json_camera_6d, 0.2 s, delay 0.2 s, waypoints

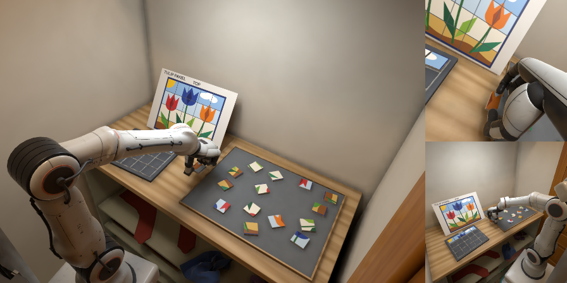R -61 104 1158, -11 73 68, 60 -49 63, 25, tips 24 33 155, 24 95 157, 9 64 89, -14 61 80, -31 60 72. Base. Camera 858, 4 -78 -62
{"arm": {"position": [-0.061, 0.104, 1.158], "rotation": [-0.791, -0.478, 0.382, 0.601, -0.491, 0.630], "gripper": 0.025, "thumb": [0.024, 0.033, 0.155], "index": [0.024, 0.095, 0.157], "middle": [0.009, 0.064, 0.089], "ring": [-0.014, 0.061, 0.080], "little": [-0.031, 0.060, 0.072]}, "base": [0.000, 0.000, 0.000]}

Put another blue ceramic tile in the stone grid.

{"arm": {"position": [-0.142, 0.068, 1.200], "rotation": [-0.794, -0.483, 0.369, 0.595, -0.492, 0.636], "gripper": 0.009, "thumb": [0.024, 0.041, 0.153], "index": [0.025, 0.088, 0.154], "middle": [0.009, 0.063, 0.090], "ring": [-0.015, 0.061, 0.080], "little": [-0.031, 0.059, 0.073]}, "base": [0.000, 0.000, 0.000]}
